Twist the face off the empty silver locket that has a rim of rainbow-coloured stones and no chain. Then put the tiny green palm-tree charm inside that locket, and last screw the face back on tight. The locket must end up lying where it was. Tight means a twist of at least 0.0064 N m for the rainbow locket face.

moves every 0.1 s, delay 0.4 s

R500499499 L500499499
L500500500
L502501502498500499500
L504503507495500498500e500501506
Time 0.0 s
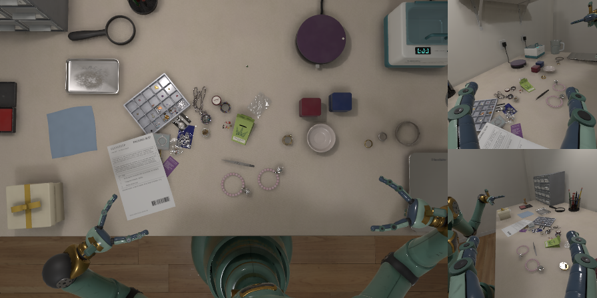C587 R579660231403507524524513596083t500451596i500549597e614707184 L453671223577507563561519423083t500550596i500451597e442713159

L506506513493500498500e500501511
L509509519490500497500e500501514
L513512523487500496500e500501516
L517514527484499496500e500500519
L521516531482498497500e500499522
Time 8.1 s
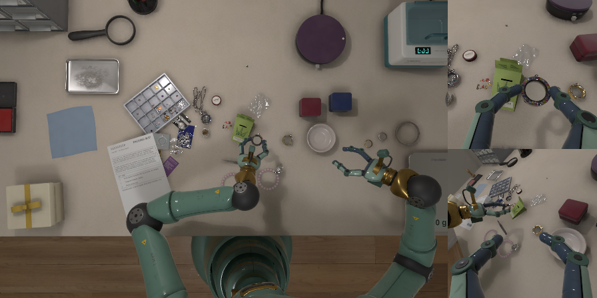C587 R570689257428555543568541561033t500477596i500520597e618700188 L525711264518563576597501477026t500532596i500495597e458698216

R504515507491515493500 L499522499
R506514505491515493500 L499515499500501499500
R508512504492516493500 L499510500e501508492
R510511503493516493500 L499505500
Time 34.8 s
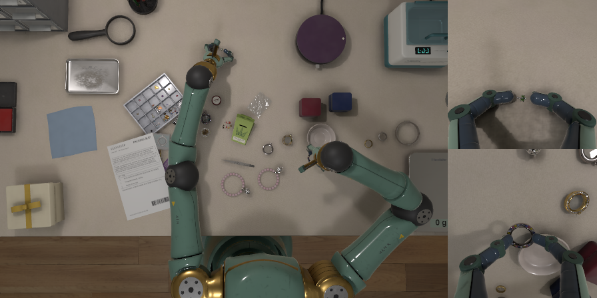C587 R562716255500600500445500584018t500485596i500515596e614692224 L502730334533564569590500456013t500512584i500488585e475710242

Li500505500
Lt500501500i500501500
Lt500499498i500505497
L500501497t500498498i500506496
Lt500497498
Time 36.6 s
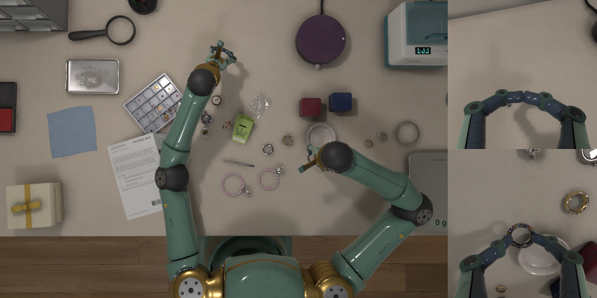C587 R562716255500600500445500584018t500485596i500515596e614692224 L504716328533565569590500457000t500504585i500497586e469708241

L493512500494502503500t500507500i500491500
L491516501494502503500t500508501i500490501
L492517501495502503500t500506501i500492501
L494517500495501502500t500503500
L497515498496501502500
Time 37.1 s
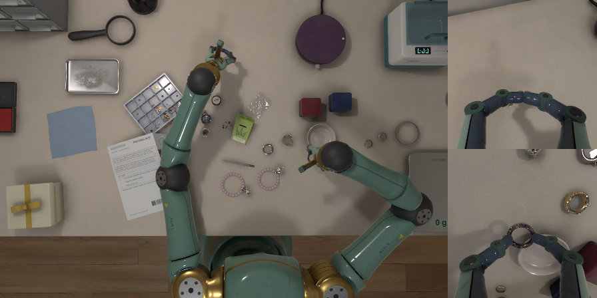C587 R562716255500600500445500584018t500485596i500515596e614692224 L503718328532568566590500456000t500506584i500497584e471707241

L499512497
L500509497
L499507498
L499503498
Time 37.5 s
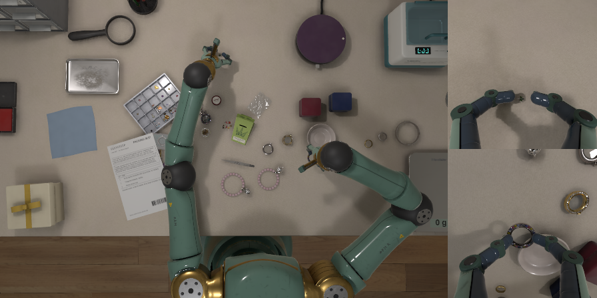C587 R562716255500600500445500584018t500485596i500515596e614692224 L500726329531574559589500454014t500513585i500488585e475706242

L500501497
hold
hold
Lt500495500i500505500
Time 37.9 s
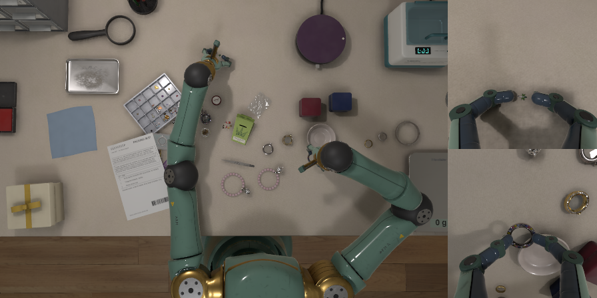C587 R562716255500600500445500584018t500485596i500515596e614692224 L500730329531575559588500453015t500513584i500488585e475707242

hold
L499500497
Lt500497500i500505500
Li500505500
Lt500497500i500505500
Lt500501500i500502499
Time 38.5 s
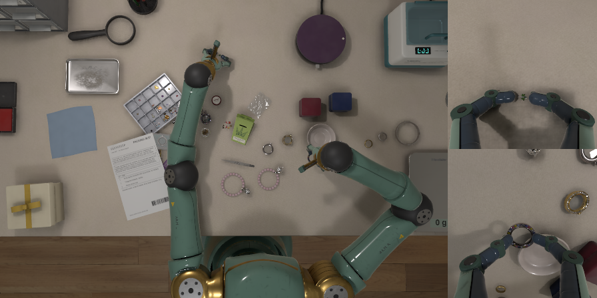C587 R562716255500600500445500584018t500485596i500515596e614692224 L500730329531575559588500453008t500509584i500490585e475707242

Lt500498498i500505497
Li500506496
Lt500496498
Li500506497
hold
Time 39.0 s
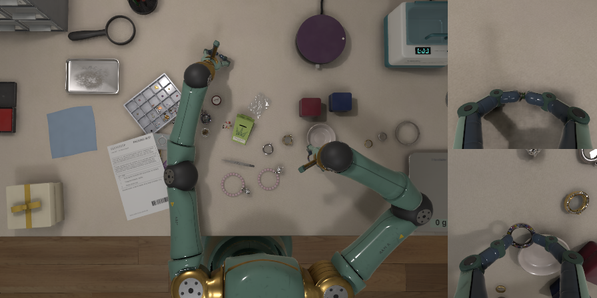C587 R562716255500600500445500584018t500485596i500515596e614692224 L499730329531575559588500453004t500508584i500493585e475707242

hold
L500499497
L500497497
L500492497t500497498
L500485496t500498499i500504498
L501477493
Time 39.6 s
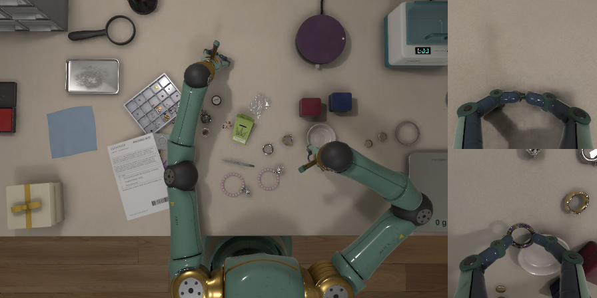C587 R562716255500600500445500584018t500485596i500515596e614692224 L500730329531575558588500453004t500508584i500493585e475707242

L503471489
L507472482
L511477477
L512483476
